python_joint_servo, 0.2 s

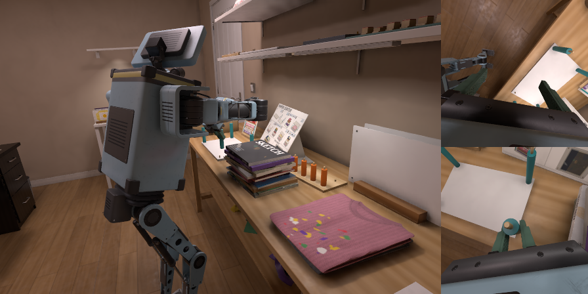R joints 101 10 -95 117 46 -96 100, 427 28 149, 57 4 -82, 10 -100 2, 23. L joints 122 66 -81 127 105 -103 -28, 362 295 296, 2 2 -100, 100 -2 2, 110. Torso joints 465. Base. Camera -481 -995 535, 63 71 -31, 73 -68 -7
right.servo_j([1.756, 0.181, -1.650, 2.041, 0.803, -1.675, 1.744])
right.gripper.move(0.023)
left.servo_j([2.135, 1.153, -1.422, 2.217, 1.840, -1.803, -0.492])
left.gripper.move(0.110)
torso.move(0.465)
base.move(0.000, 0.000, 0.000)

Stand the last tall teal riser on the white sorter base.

right.servo_j([1.751, 0.169, -1.653, 2.030, 0.798, -1.675, 1.746])
right.gripper.move(0.000)
left.servo_j([2.135, 1.154, -1.422, 2.218, 1.840, -1.803, -0.491])
